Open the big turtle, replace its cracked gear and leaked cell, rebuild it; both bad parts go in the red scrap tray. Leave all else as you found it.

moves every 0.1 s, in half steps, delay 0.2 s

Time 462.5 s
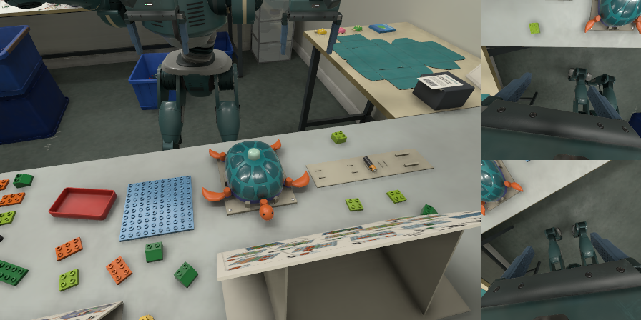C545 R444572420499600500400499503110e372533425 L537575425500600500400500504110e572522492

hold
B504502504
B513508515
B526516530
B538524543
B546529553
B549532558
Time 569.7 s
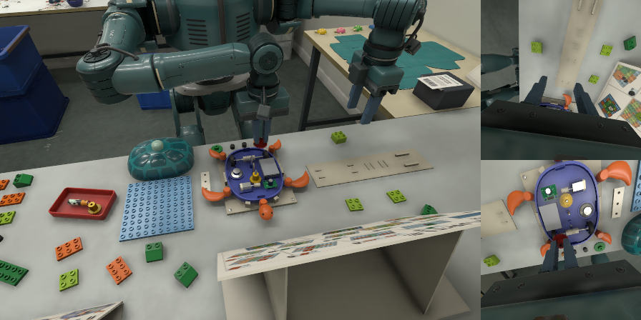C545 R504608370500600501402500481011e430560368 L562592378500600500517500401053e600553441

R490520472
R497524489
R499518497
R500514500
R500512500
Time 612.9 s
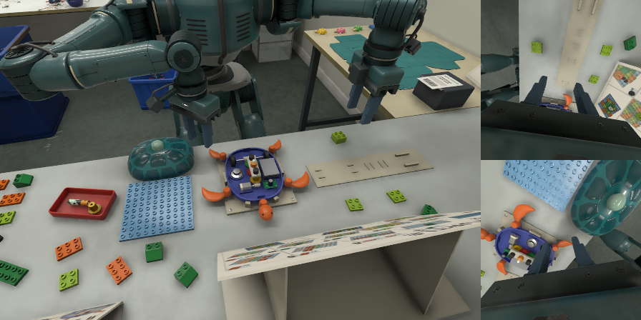C545 R466607374500600499422501563042e391560374 L562592378500600500517500401053e600553441

R449498515500536500500
R449498515500536500500
R449498514502536501500
R449498514502536501500
R449498514500536500500
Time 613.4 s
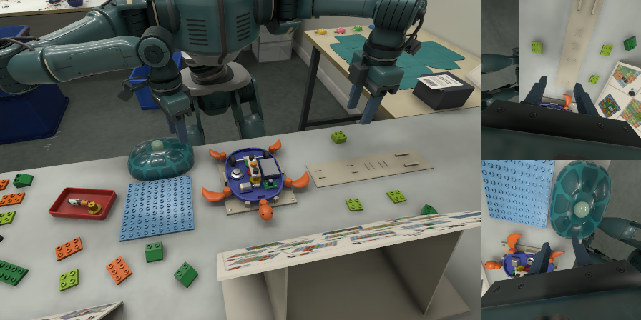C545 R453606378501600500448501585042e377560381 L562592378500600500517500401053e600553441

R451500515500536500500
R455506512500534500500
R468518508500524500500
R481528506502512501500
R489526503501504503500
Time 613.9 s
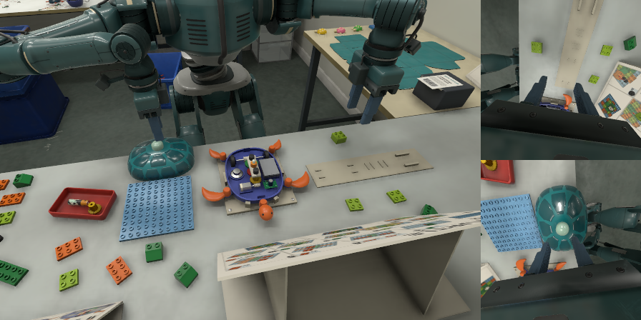C545 R440607381501600499478501597042e366560391 L562592378500600500517500401053e600553441

R496518500
hold
hold
hold
R503512499
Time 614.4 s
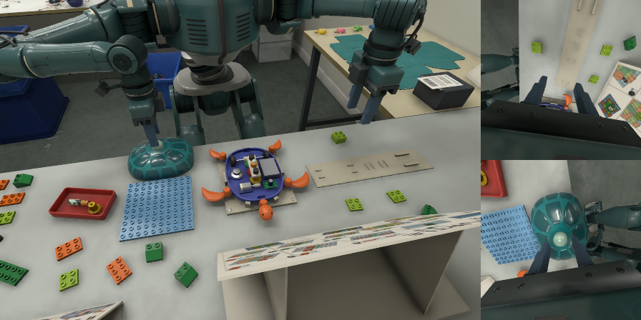C545 R439612382500600500481500598042e365561392 L562592378500600500517500401053e600553441

R504524497501502498500
R503528499
R500524500
R500514500
R500506500
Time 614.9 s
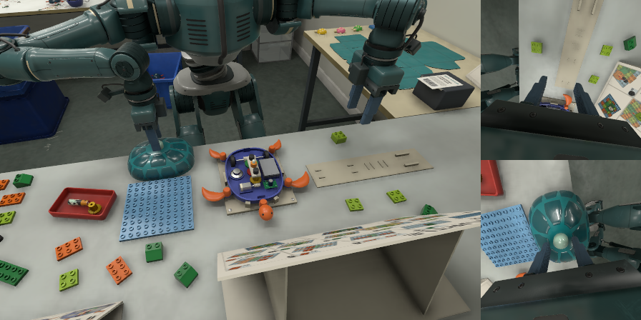C545 R439616381500600500481500598042e365563392 L562592378500600500517500401053e600553441

hold
R500500500500500500460
R500500500500500500460
R500500500500500500461
hold
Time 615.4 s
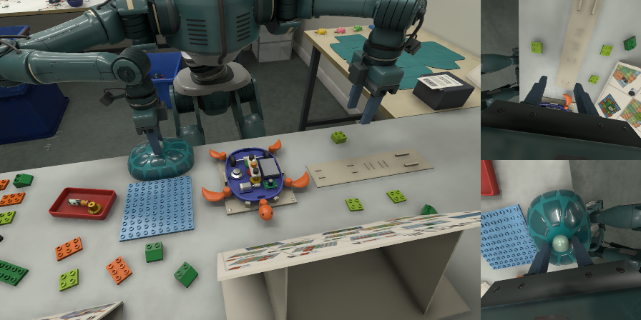C545 R439618381500600500481500598034e365564392 L562592378500600500517500401053e600553441

hold
hold
R500494500
R500486500
R501468498
R503454499500498500500
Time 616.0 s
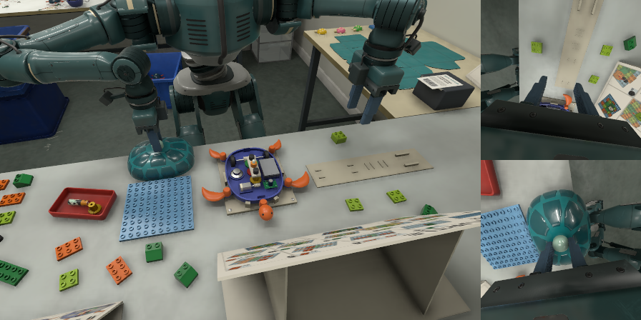C545 R439616381500600500481500598029e365563392 L562592378500600500517500401053e600553441

R511454497500492500500
R518464496500484500500
R529474493500478500500e526486473
R534482491500476500500
R539486491500472500500
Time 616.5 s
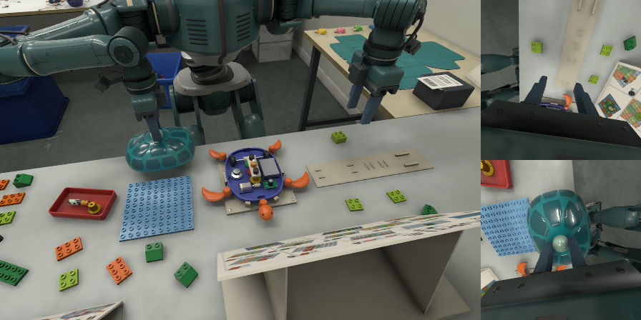C545 R443606380501600500471500596029e368560388 L562592378500600500517500401053e600553441

R541486490500466500500
R545486488500464500500
R550486488500464500500
R552486487498464499500
R551486486498462499500
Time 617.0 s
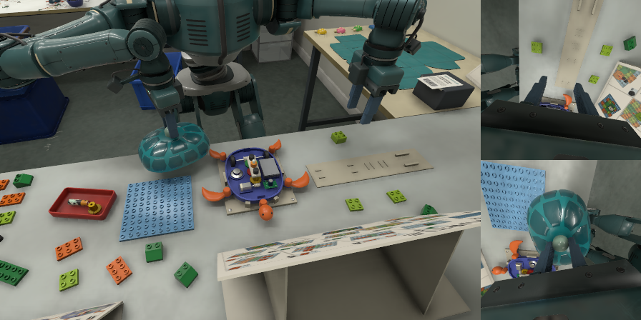C545 R454603377500600501444500583029e380559379 L562592378500600500517500401053e600553441

R551486486500462500500
R552486487500464500500
R553488485500464500500
R553488485498464499500
R551490486498464499500
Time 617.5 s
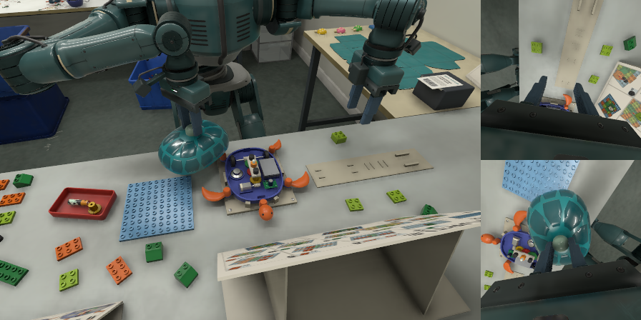C545 R468599373500600500419500559029e395558372 L562592378500600500517500401053e600553441

R552492487500462500500
R552496487500462500500
R552496487500464500500
R552498487498464499500
R553498485499464497500
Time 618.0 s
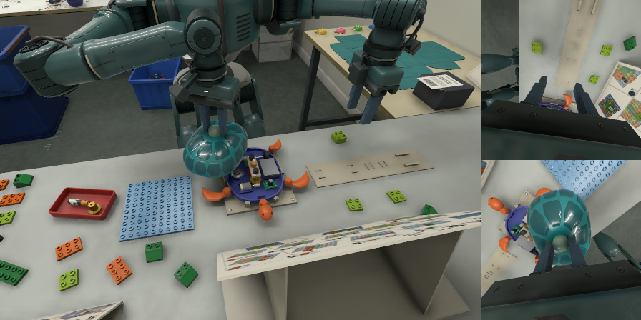C545 R482598370500600500404500529029e409557368 L562592378500600500517500401053e600553441

R553500485501464498500
R553500485500464500500
R551502486498464499500
R547504489498464499500
R534514491500474500500
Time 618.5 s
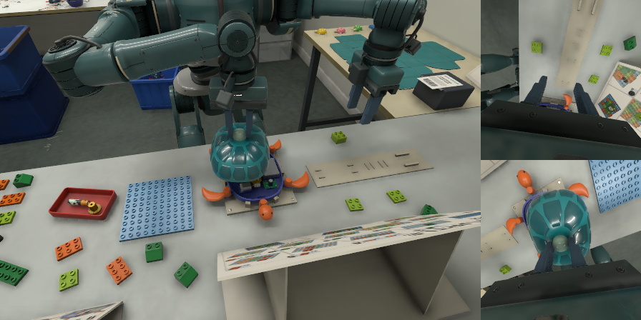C545 R496598366500600500400500495029e422556367 L562592378500600500517500401053e600553441

R523524494500486500500
R511532497
R504532497
R500526500
R500516500
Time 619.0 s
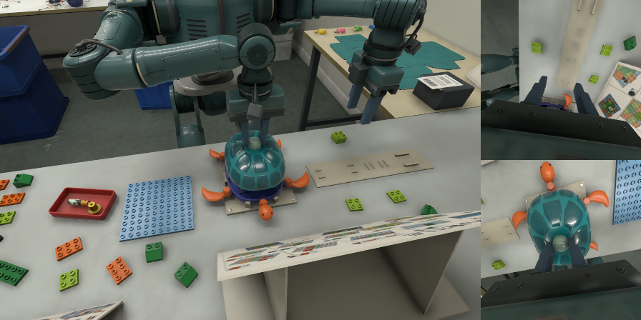C545 R501604364500600500402500482029e428559368 L562592378500600500517500401053e600553441

R500512500
R500512500
hold
hold
R500500500500498500500
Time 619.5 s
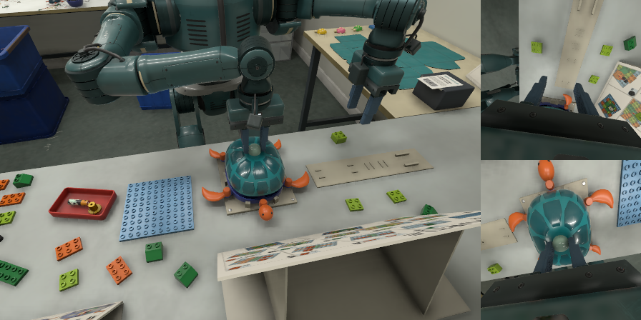C545 R502608364500600500402500482029e427561368 L562592378500600500517500401053e600553441

hold
hold
R498502499
R498506499
R498508499
R500510500
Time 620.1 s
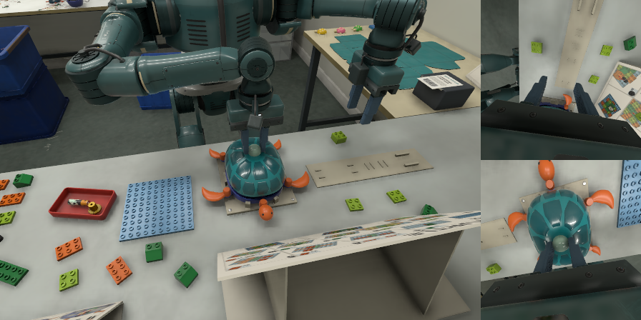C545 R501608364500600500402500481029e427561368 L562592378500600500517500401053e600553441

R500514500
R500516500
R500516500
R500518500
R500520500
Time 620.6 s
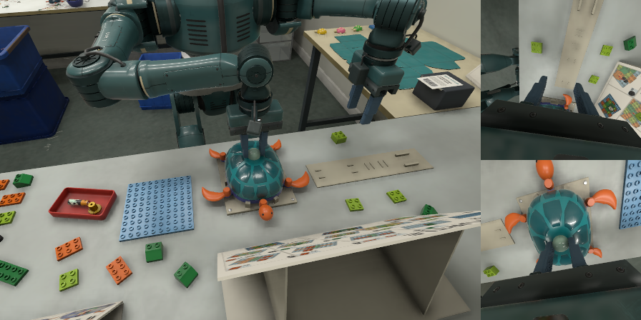C545 R501611364500600500402500481029e427562368 L562592378500600500517500401053e600553441

R500518500
R500510500
R500502500
hold
R500500500
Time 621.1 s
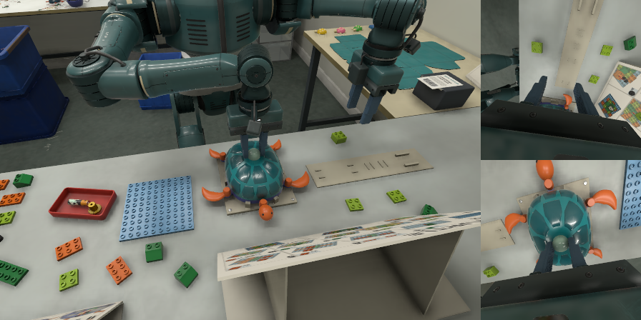C545 R501611364500600500402500481029e427562368 L562592378500600500517500401053e600553441

hold
hold
R500502500500500500514
R500502500500500500513
hold
hold
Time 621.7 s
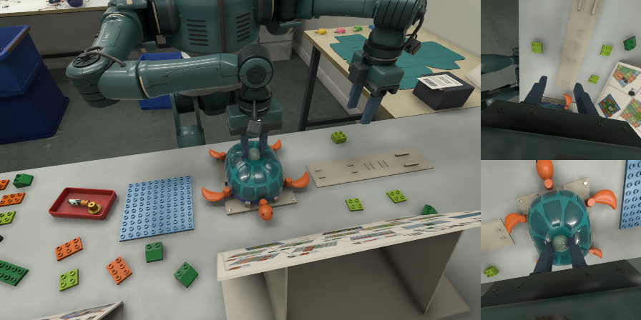C545 R501611364500600500402500481037e427562368 L562592378500600500517500401053e600553441

hold
hold
R500482500
R497464501
R489450499
R475450496
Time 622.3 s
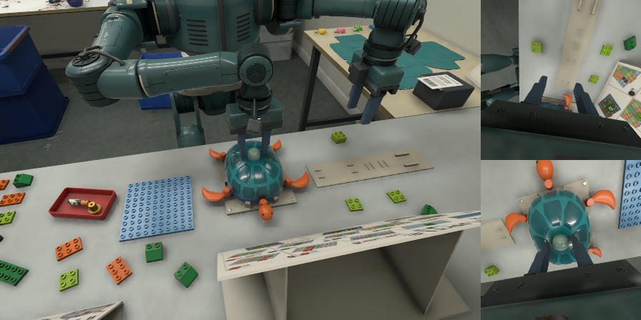C545 R501607364500600500402500481042e427560368 L562592378500600500517500401053e600553441

R450460491
R427474488
R410484486
R402488484
R399488482
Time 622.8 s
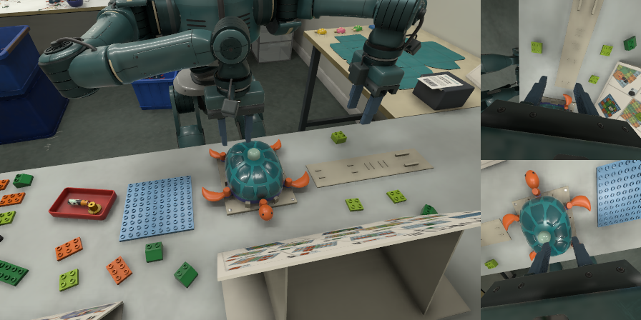C545 R484598361500600500402500481042e413557368 L562592378500600500517500401053e600553441

R398486484499498502500
R398486484
R399486482
R399488482e415494540
R402488484e422490544
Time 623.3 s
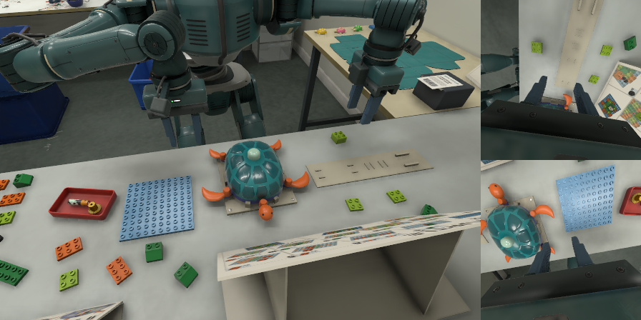C545 R459595357500600500402500481042e388556375 L562592378500600500517500401053e600553441

R416488487
R433492489
R463494494
hold
R500500500
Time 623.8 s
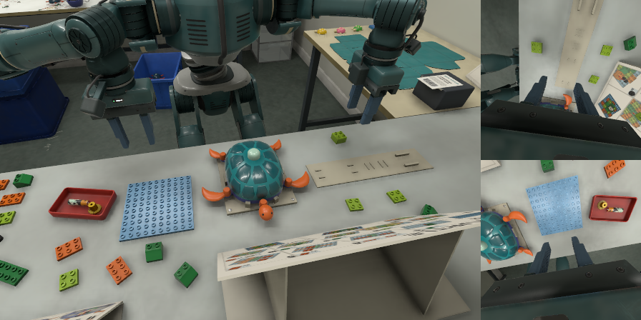C545 R439592354500600500402500481042e373555384 L562592378500600500517500401053e600553441

hold
hold
hold
hold
hold
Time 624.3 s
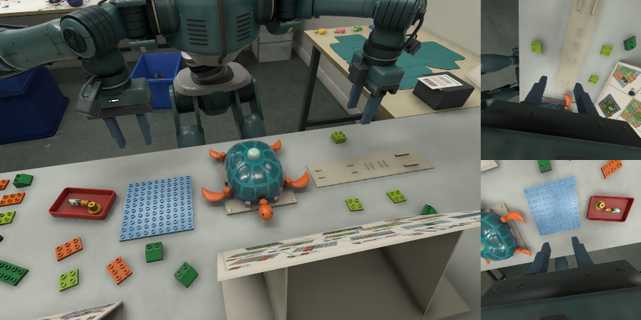C545 R439592354500600500402500481042e373555384 L562592378500600500517500401053e600553441

hold
hold
hold
hold
hold
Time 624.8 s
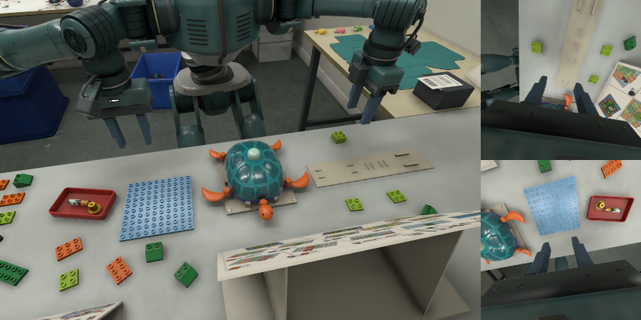C545 R439592354500600500402500481042e373555384 L562592378500600500517500401053e600553441

done
